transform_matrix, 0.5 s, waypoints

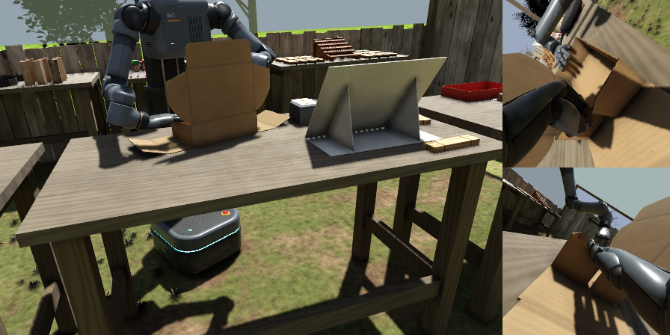R 451 -287 867, 0 48 -88, 15 87 47, 26, tips 54 104 74, 33 140 100, 6 153 102, -22 144 97. L 526 -13 899, 32 -5 -95, 14 99 -1, 0, tips 17 -40 123, 24 -54 125, 6 -53 123, -13 -50 121. Base. Camera 1544 -858 1249, -70 59 -39, 66 75 -4
right matrix: -0.989 0.151 -0.005 0.451 0.130 0.868 0.480 -0.287 0.076 0.474 -0.877 0.867; gripper: 0.026; thumb: 0.054 0.104 0.074; index: 0.033 0.140 0.100; middle: 0.006 0.153 0.102; ring: -0.022 0.144 0.097
left matrix: -0.937 0.144 0.319 0.526 0.135 0.990 -0.052 -0.013 -0.323 -0.005 -0.946 0.899; gripper: 0.000; thumb: 0.017 -0.040 0.123; index: 0.024 -0.054 0.125; middle: 0.006 -0.053 0.123; ring: -0.013 -0.050 0.121
base: 0.000 0.000 0.000

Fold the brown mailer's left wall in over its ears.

right matrix: -0.966 0.218 -0.139 0.452 0.123 0.861 0.493 -0.286 0.227 0.459 -0.859 0.853; gripper: 0.027; thumb: 0.058 0.103 0.074; index: 0.033 0.142 0.097; middle: 0.006 0.152 0.102
left matrix: -0.941 0.144 0.308 0.528 0.136 0.990 -0.048 -0.013 -0.311 -0.003 -0.950 0.893; thumb: 0.020 -0.063 0.112; index: 0.022 -0.035 0.115; middle: 0.006 -0.049 0.122; ring: -0.013 -0.047 0.120
base: 0.000 0.000 -0.001
